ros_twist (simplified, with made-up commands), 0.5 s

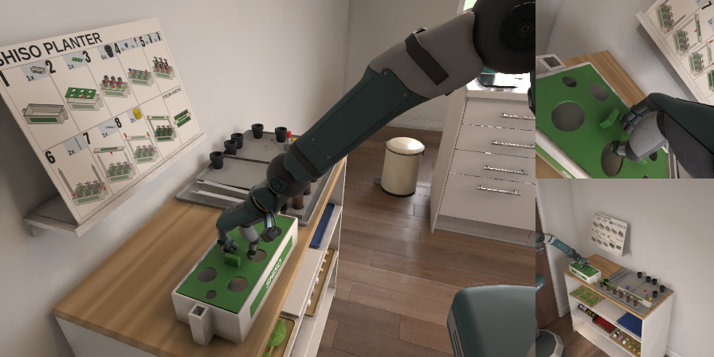R 235 574 936, 10 -3 -99, 17 99 -1, 22, tips 15 27 124, 21 64 125, 4 64 125. Base. Camera -294 375 1438, 84 21 -51, 22 -97 -4

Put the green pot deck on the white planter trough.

twist: {linear: {x: 0.001, y: 0.000, z: -0.007}, angular: {x: 0.00, y: 0.00, z: 0.00}}
gripper: {position: 0.007}
thumb: {thumb_x: 0.000, thumb_y: 0.000, thumb_z: 0.000}
index: {index_x: 0.000, index_y: 0.000, index_z: 0.000}
middle: {middle_x: 0.000, middle_y: 0.000, middle_z: 0.000}
cmd_vel: {linear: {x: 0.000, y: 0.000}, angular: {z: 0.000}}
